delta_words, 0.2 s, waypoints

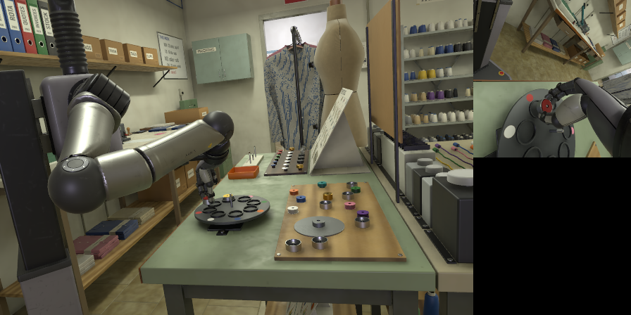R -99 251 802, 0 100 0, -40 0 92, 22, tips 13 21 104, 20 56 105, 5 56 105, -9 36 47. Base. Camera 304, -2 20 98, 99 11 0

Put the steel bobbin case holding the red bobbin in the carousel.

R down 10 away 1 close 14t501514497i499493498m500493498r500500500 B500500500
